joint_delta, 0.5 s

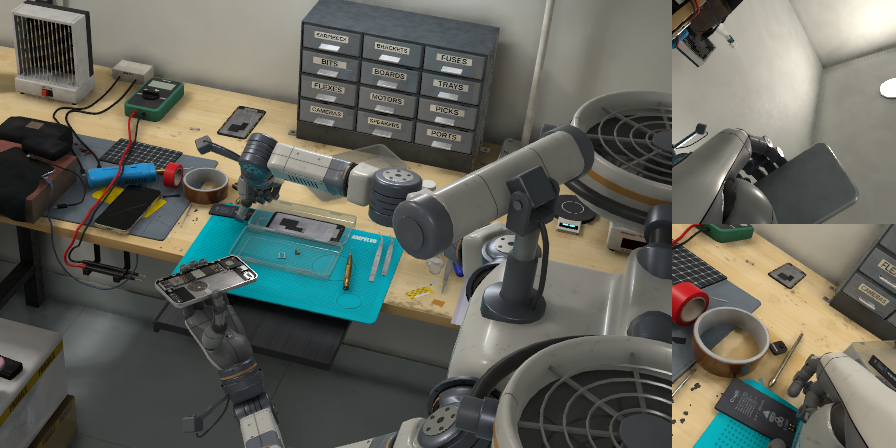R joints 81 42 -78 34 46 -71 85, 586 -511 762, 18 2 -98, 11 -99 0, 28, tips 16 17 107, 17 77 108, 6 44 74, -10 40 66, -21 40 60. L joints 50 -1 -89 57 -105 -77 -27, 495 -89 913, 5 3 100, -82 57 3, 65, tips 15 -7 124, 21 -87 125, 4 -87 125, -12 -87 121, -27 -83 109. Torso joints 391. Camera -4 1098 1894, 21 -80 -56, -96 -29 6

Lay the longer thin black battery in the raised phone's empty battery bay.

R490495501493498510507500t500500500i500500500m500500499r500500500l499500499 L500500500500500500500485t501463493i500521498m500512498r500506500l500500500
